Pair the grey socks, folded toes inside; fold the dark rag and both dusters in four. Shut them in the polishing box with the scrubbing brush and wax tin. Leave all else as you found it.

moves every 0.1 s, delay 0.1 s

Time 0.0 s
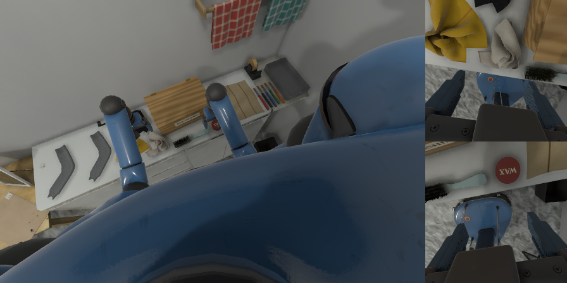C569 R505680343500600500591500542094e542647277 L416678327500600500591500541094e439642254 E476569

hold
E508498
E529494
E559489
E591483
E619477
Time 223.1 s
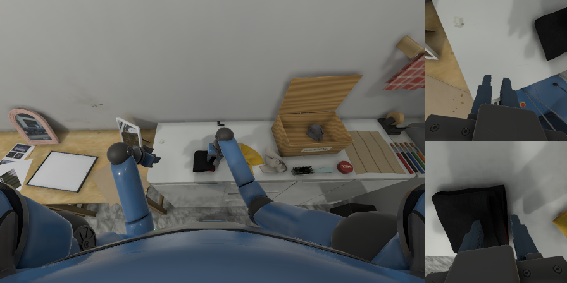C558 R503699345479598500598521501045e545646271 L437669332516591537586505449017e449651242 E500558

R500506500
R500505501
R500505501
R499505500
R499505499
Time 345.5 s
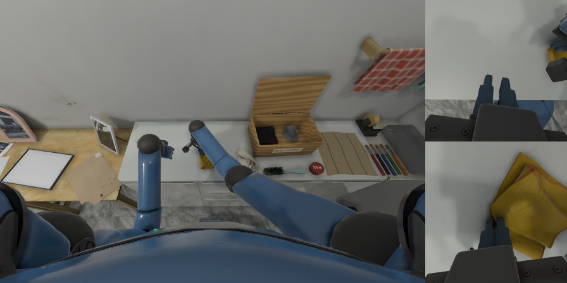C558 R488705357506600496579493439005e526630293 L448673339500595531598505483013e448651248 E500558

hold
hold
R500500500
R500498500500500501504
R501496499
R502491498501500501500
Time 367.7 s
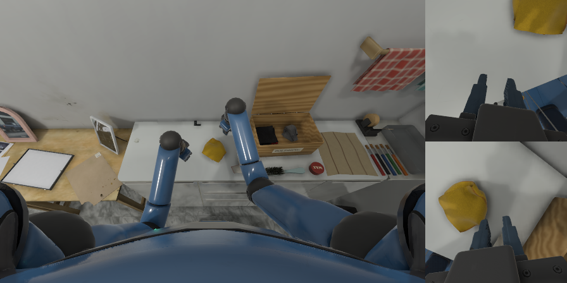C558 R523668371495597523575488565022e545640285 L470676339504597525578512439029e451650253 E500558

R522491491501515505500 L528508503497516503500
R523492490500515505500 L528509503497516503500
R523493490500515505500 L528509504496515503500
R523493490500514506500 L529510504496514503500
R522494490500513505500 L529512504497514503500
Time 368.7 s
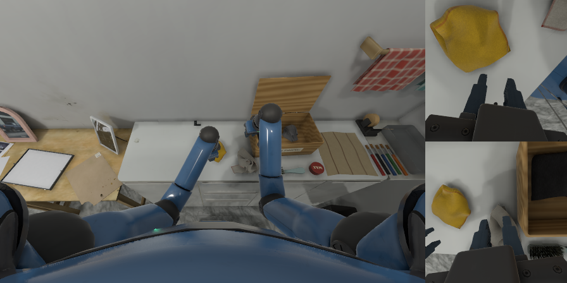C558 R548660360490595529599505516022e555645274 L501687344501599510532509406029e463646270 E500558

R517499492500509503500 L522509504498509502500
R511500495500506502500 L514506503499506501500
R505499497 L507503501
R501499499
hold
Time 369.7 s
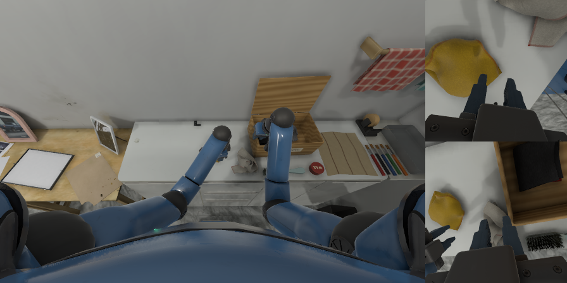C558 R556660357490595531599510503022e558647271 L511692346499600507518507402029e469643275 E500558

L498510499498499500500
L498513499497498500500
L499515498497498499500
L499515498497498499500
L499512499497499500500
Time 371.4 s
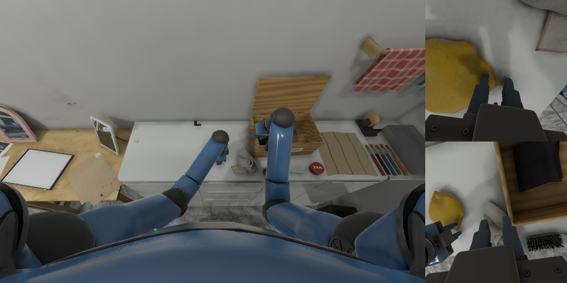C558 R556660357490595531599510503022e558647271 L510704345499600500521500402023e469642277 E500558

L500499500500500500496
hold
L500500500500500500496
hold
L500500499500500500497
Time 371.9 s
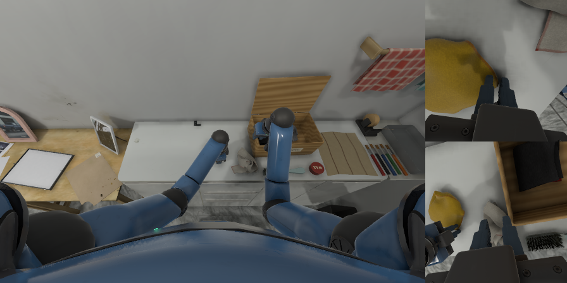C558 R556660357490595531599510503022e558647271 L510704345499600500521500402011e469642277 E500558

hold
L500499500500500500497
hold
L500500500
hold
L500500500500500500497
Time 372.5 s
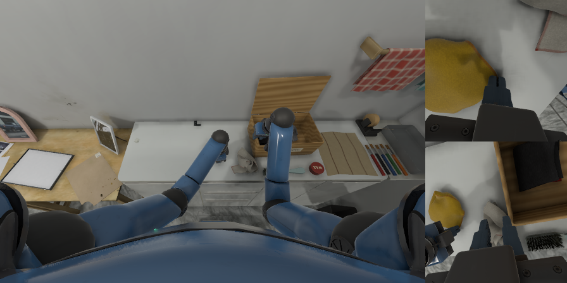C558 R556660357490595531599510503022e558647271 L510704345499600500521500402001e469642277 E500558

hold
hold
L499497500500497500505
L499493500500495500500
L498489501500493500500
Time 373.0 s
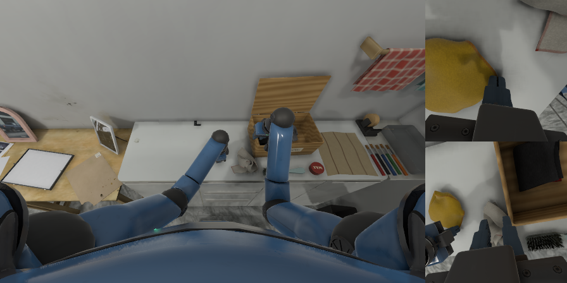C558 R556660357490595531599510503022e558647271 L510704345499600500523500403001e469642277 E500558

L497486502500491499500
L496485502500490499505
L495486502500490500500
L496487502500489500500
L496489502501487499500
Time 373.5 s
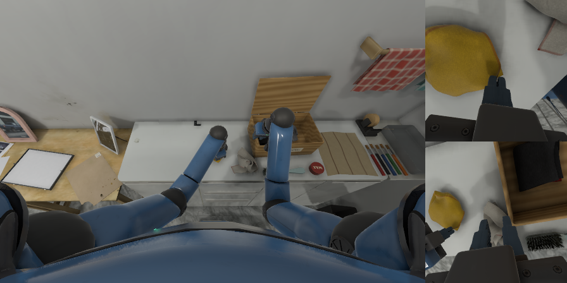C558 R556660357490595531599510503022e558647271 L508697346500600500539500408001e468642277 E500558

L496490502502484499500
L495490502503482499500
L494490502503482499500
L493490502502482499500
L493490503502482499500
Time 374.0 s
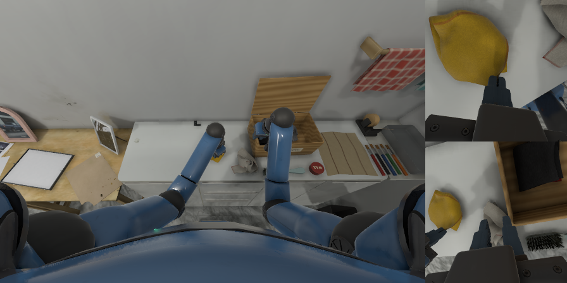C558 R556660357490595531599510503022e558647271 L506691347502600505565502424001e466643275 E500558

L492490503503482499500
L492490503503482499500
L492490503503482499500
L491491502503482499500
L490492502502482498500
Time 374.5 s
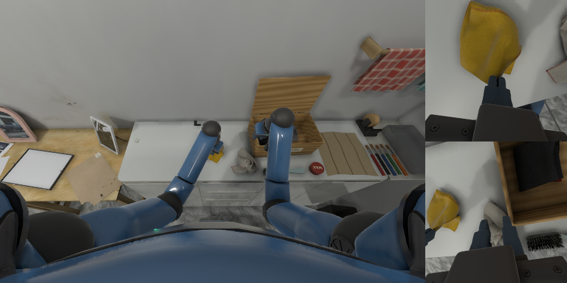C558 R556660357490595531599510503022e558647271 L502685349501599510587504451001e464644274 E500558

L491493503502482498500
L492493503502482497500
L492494502501483496500
L492495502500483495500
L492494502499483494500
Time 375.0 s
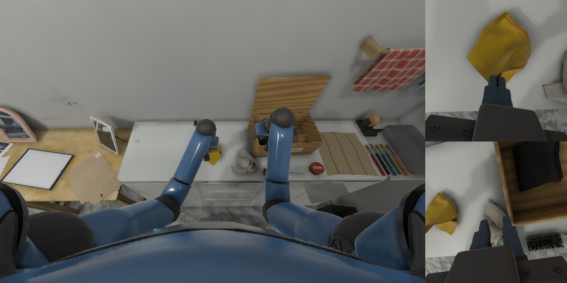C558 R556660357490595531599510503022e558647271 L497681350502599514599500483001e462645272 E500558

L491494502499483494500
L490495502500483494500
L491495502500483494500
L491495502500483494500
L491495503500483494500
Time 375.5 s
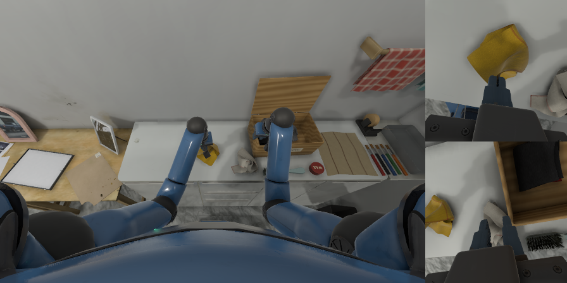C558 R556660357490595531599510503022e558647271 L492679351509598515598489516001e459646272 E500558

L490496503499483494500
L490496502499483494500
L490497502500483494500
L491498502500483494500
L491498502499483493500
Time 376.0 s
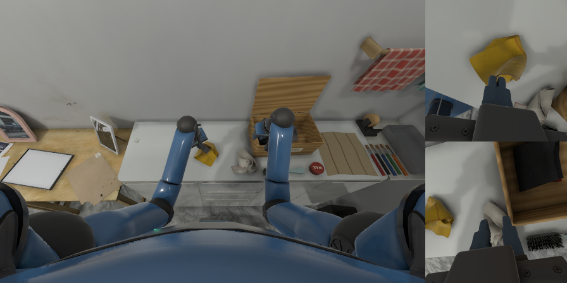C558 R556660357490595531599510503022e558647271 L487677353515597518586478547001e456646270 E500558

L490499502498483492500
L489500502497484491500
L489500502496485491500
L489499502496486490500
L489499501496485490500
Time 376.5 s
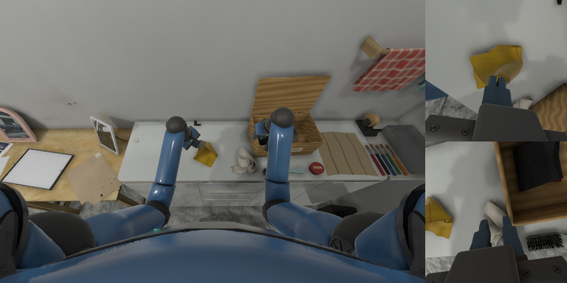C558 R556660357490595531599510503022e558647271 L481676354524595520563470572001e453647269 E500558

L489499501495485490500
L489499502496485491500
L489499502496485491500
L490499502496486491500
L492500501497489492500
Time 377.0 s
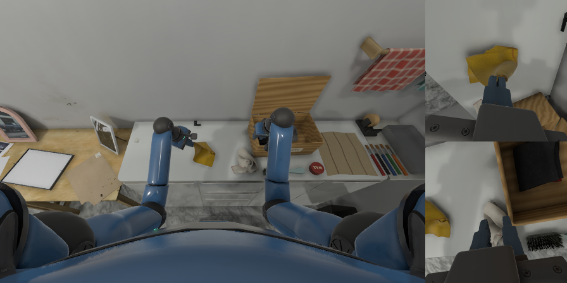C558 R556660357490595531599510503022e558647271 L475676355536591521533467588001e450648267 E500558

L494500500498492494500
hold
hold
hold
R493501497500503501510
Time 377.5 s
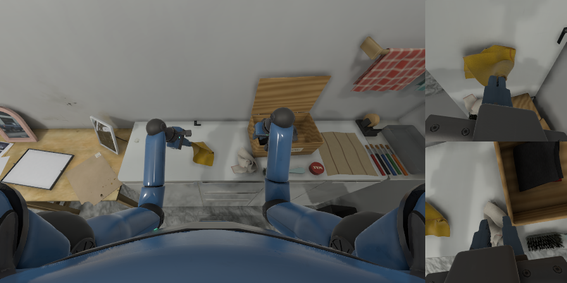C558 R556660357490595531599510503022e558647271 L472676355541588522519468593001e448648266 E500558

R485502495499507501500
R475504491497511502500
R468506488496515502500
R466508488496516502500
R467509489496516503500
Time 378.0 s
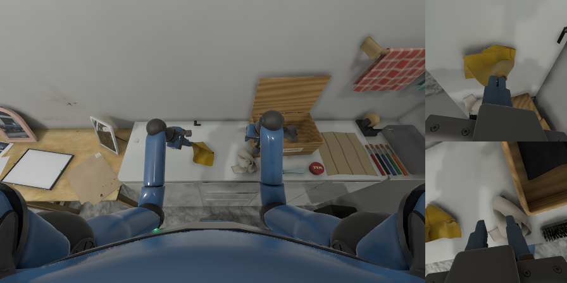C558 R546662353492595529598512486032e555647268 L472676355541589522520468593001e448648266 E500558

R469511489496516503500
R471512490496516503500
R472512491496516503500
R472512491496516503500
R473513492496516503500
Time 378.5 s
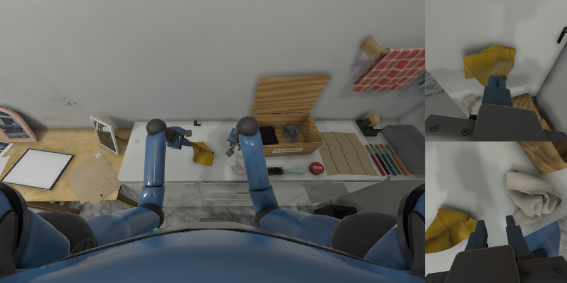C558 R529668347496597523589515456032e550648265 L472676355541589522520468593001e448648266 E500558

R475514493496516503500
R477515494496516502500
R478517494496515502500
R478518494496515502500
R479519495496515502500
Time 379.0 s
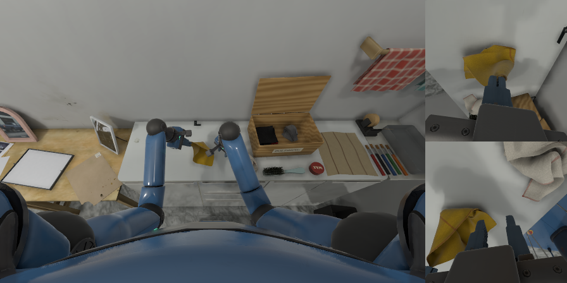C558 R515676344498599517571513431032e546648266 L472676355541589522520468593001e448648266 E500558

R480521496496514502500
R482522495496514502500
R483523496497515502500
R484523496497514503500
R488518497497511502500
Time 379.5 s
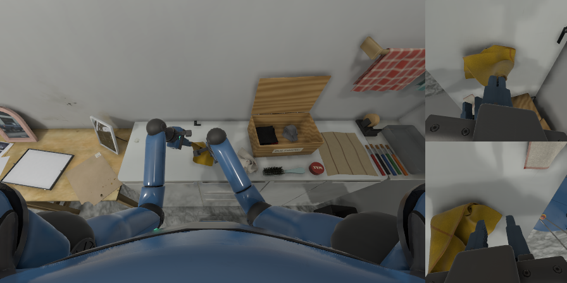C558 R504688341499599510548509413032e543647267 L472676355541589522520468593001e448648266 E500558

R492512499498508501500
R496506500
hold
hold
hold
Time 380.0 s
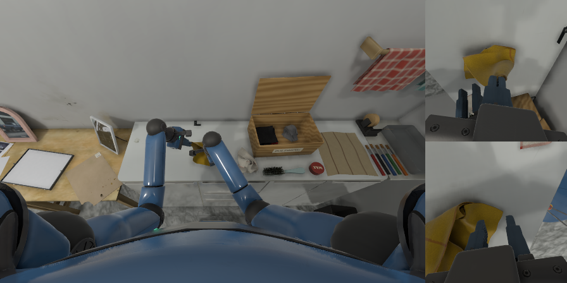C558 R500695340498600507537507407032e542646268 L472676355541589522520468593001e448648266 E500558

R500502499
R500506499
R501510499
R501512500
R501514499499500501500
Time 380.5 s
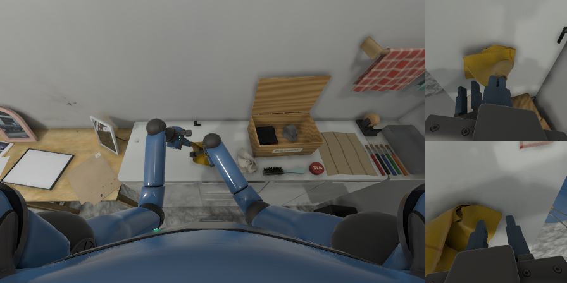C558 R501698340498600507537507407032e542646267 L472676355541589522520468593001e449648266 E500558

R500513499
R500510499
R500507499
hold
R500501500
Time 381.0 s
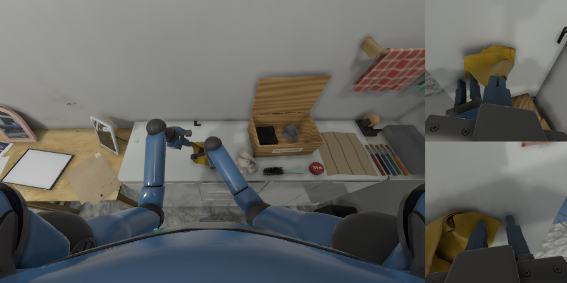C558 R501704340497600506537507407032e543647267 L472676355541589522520468593001e448648266 E500558

hold
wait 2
R500501500
R500503500
R500504500
R500504500500500499500
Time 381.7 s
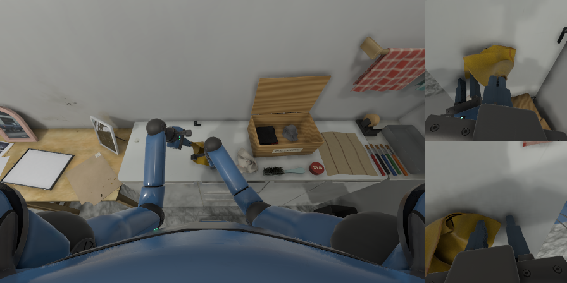C558 R501705340497600506537507407032e543647267 L472676355541589522520468593001e448648266 E500558

R500503500
R499504500
hold
R500500500
hold
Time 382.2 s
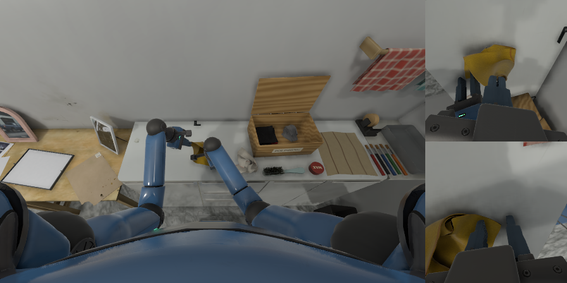C558 R500705340498600506537507407032e542646268 L472676356541589522520468593001e448648267 E500558

hold
hold
hold
hold
hold
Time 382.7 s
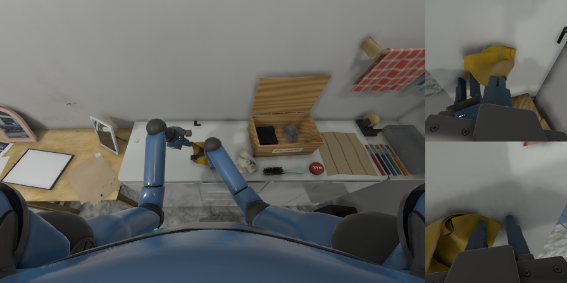C558 R501705340498600506537507407032e542647267 L472676355541589522520468593001e448648266 E500558

R500501500
R500502500
hold
hold
hold
R500502500500500500496
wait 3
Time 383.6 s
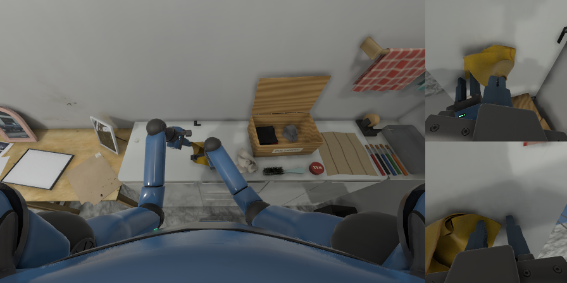C558 R501705340498600506537506407032e542646268 L472676356541589522520468593001e448648266 E500558

hold
R500502501501500500496
hold
R500502500500500500496
hold
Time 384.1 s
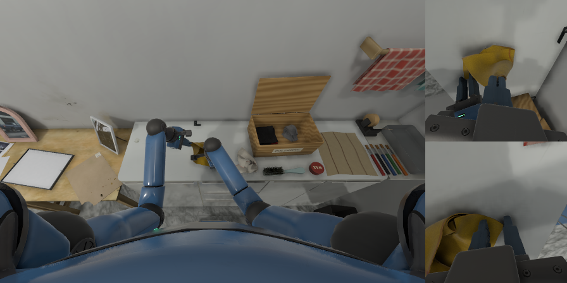C558 R501705340498600507537507407021e542647267 L472676356541589522520468593001e448648266 E500558

R500501500500500500496
hold
R500502499500500500496
hold
R500502499499500500496
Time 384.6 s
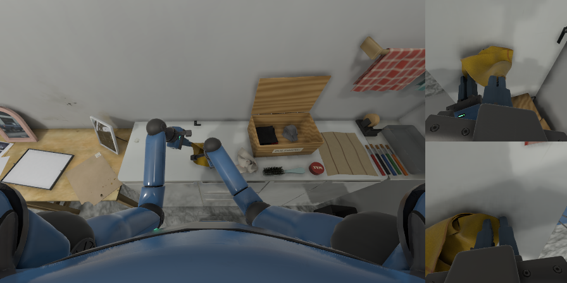C558 R500705340497600507537508407013e543647267 L472676355541589522520468593001e448648266 E500558

hold
R501502500499500500497
hold
R501502499500500500497
hold
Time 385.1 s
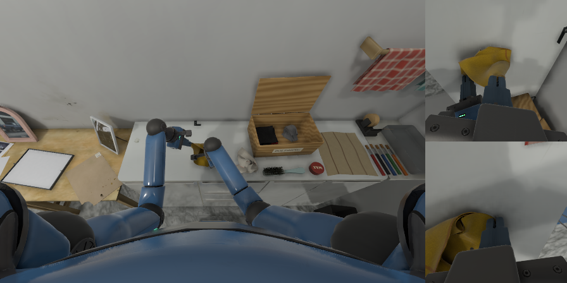C558 R500705340497600507537507407002e543647267 L472676356541589522520468593001e449648266 E500558

hold
R500502499499500499505
hold
hold
hold
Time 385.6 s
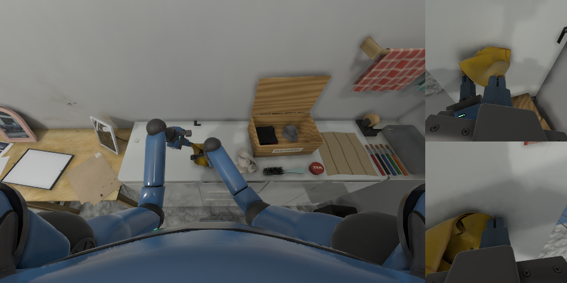C558 R500705340497600507537507407002e542647267 L472676355541589522520468593001e448648266 E500558

hold
hold
R501497500501501502500 L498498500
R501491500502502504500 L496496500500499499500
R500482500504503506500 L494494498501497498500
R500476500505504507500 L492492496501497498500
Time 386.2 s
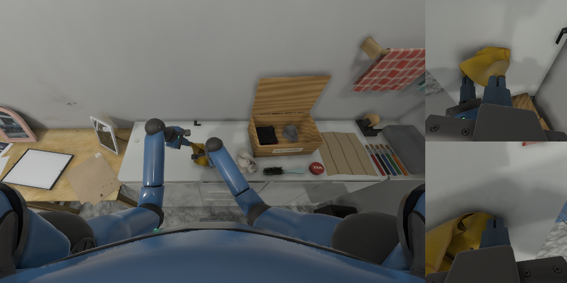C558 R501702340494599509534511407002e544647266 L471674355541588523518467593001e448648266 E500558

R501473501505504507500 L490490495501497498500
R501473500504504507500 L489490495501497498500
R501474501504504507500 L489491495500497498500
R501474501505504507500 L489491494501497497500
R501473501506504509500 L487491493503497497500
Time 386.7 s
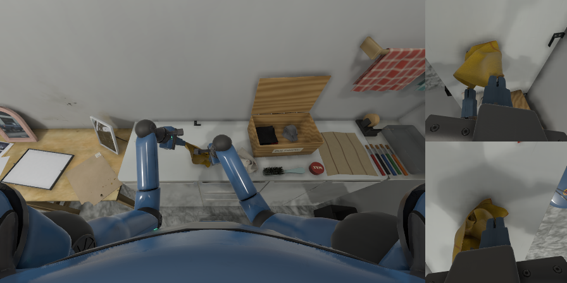C558 R501688340481596519525523406002e548649260 L466669353544586527511465593001e447649263 E500558

R501473501508503510500 L486491492505498498500
R501473501508503510500 L485490490506498498500
R501473501508503510500 L485490488506498498500
R501473502508503510500 L485491488506498498500
R502473502508503510500 L484490488506498498500
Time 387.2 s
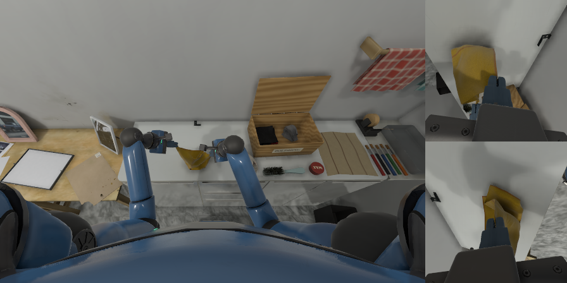C558 R502673341465588534513540409002e552650254 L457664347546581537506456589001e446650256 E500558

R501472502508503510500 L485489489506498498500
R500473501508503509500 L488488490506498498500
R500475500508503508500 L491487492506498499500
R500478500507502506500 L494487494505499499500
R500480499505501503500 L496487496505500499500
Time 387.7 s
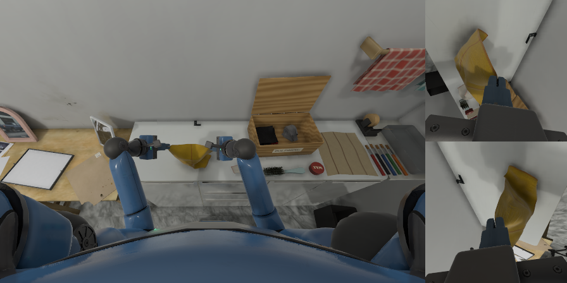C558 R502658342454575548500554416002e555651247 L451658342547574548501445584001e447651248 E500558

R500482499504500500500 L497487497504500500500
R499483499504500500500 L497485497504500500500
R499482498505500500500 L497484497504500500500
R500483497505500500500 L498483498504500500500
R500484497504500500500 L498482498504500500500
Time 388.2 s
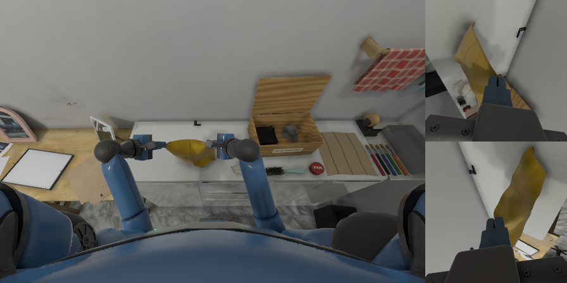C558 R502648341453569555499562421002e555651247 L449650340547570554501439579001e448651246 E500558

R499485497504500500500 L498482498504500500500
R499487497504500500500 L499483499504500500500
R499490498503500500500 L500486500503500500500
R500493499 L500490500502500499500
R500496499501500500500
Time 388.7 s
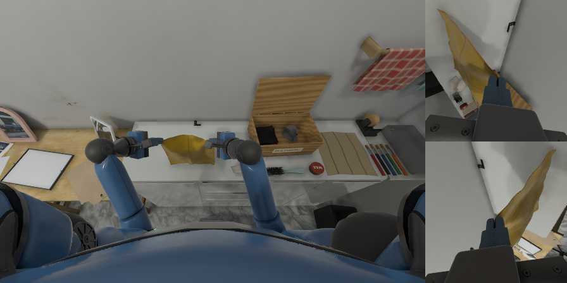C558 R501641339453566559499567425002e555651246 L448641340547566558501434575001e447651248 E500558

L500499500501500500500
hold
hold
hold
hold
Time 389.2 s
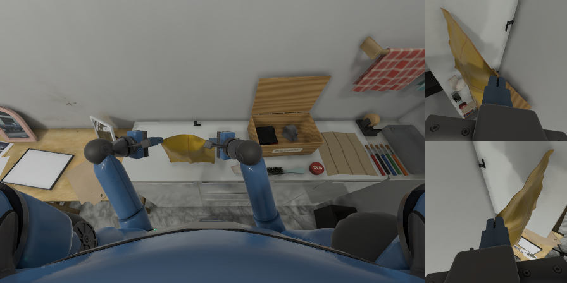C558 R501641339453565560499567426002e555651246 L448640340547566559501433574001e447651248 E500558

hold
hold
L500499500
hold
hold
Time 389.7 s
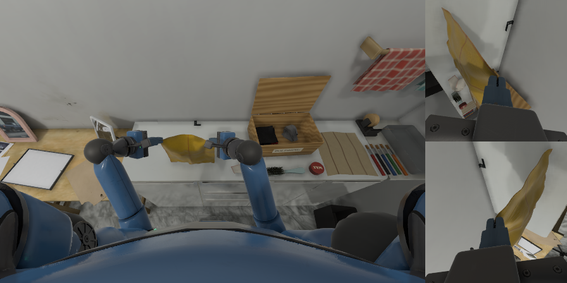C558 R502641339453565559499567426002e555651246 L448640340547566559501433574001e447651248 E500558

hold
L500500500
hold
hold
hold
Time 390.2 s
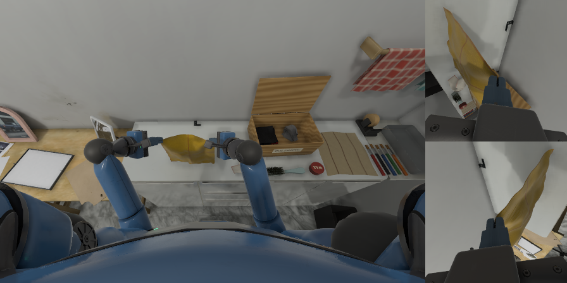C558 R502641339453565559499567426002e555651246 L448640340547566559501433574001e447651248 E500558

hold
hold
hold
hold
hold
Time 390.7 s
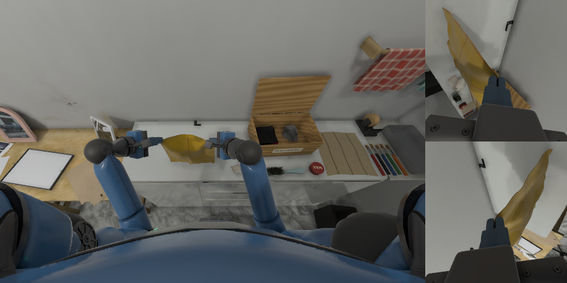C558 R502641339453565559499567426002e555651246 L448640340547566559501433574001e447651248 E500558

R500501498 L500501498
R500503496 L499503496
R501504493501499501500 L499505493501501499500
R501506491 L499506490
R501508491502499501500 L499508491502501499500
